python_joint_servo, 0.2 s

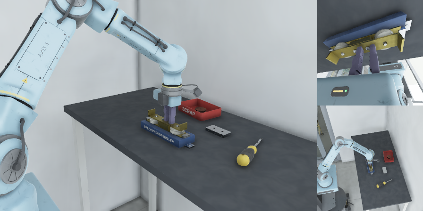R joints -35 42 -45 97 17 66 145, 585 58 62, 0 1 -100, -10 -99 -1, 17. Torso joints 433. Base. Camera 9 -577 412, 60 73 -33, 77 -63 1
arm.servo_j([-0.618, 0.728, -0.788, 1.699, 0.305, 1.146, 2.529])
arm.gripper.move(0.017)
torso.move(0.433)
base.move(0.000, 0.000, 0.000)

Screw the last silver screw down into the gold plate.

arm.servo_j([-0.619, 0.726, -0.788, 1.700, 0.303, 1.148, 2.528])
